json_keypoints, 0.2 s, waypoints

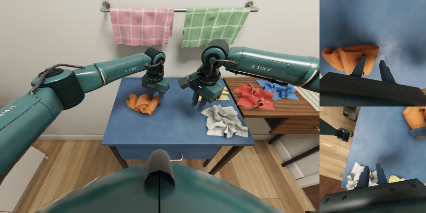R 453 -147 288, 1 1 -100, 82 57 2, 20. L 555 17 221, 0 0 -100, -43 -90 0, 40. Base. Head 0 48. Camera 108 0 666, 67 0 -74, 0 -100 0
{"right": {"points": [451.6, -148.5, 407.5, 436.6, -158.5, 287.2, 469.6, -135.4, 287.9]}, "left": {"points": [554.8, 17.0, 340.7, 542.0, -10.5, 220.8, 567.8, 43.6, 220.6]}, "base": [0.0, 0.0, 0.000], "head": [-0.002, 0.838]}

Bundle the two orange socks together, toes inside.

{"right": {"points": [451.6, -148.6, 407.5, 436.6, -158.5, 287.1, 469.6, -135.4, 287.9]}, "left": {"points": [555.6, 16.0, 326.7, 542.9, -11.5, 206.8, 568.9, 42.6, 206.6]}, "base": [-0.2, -0.2, 0.000], "head": [-0.002, 0.837]}
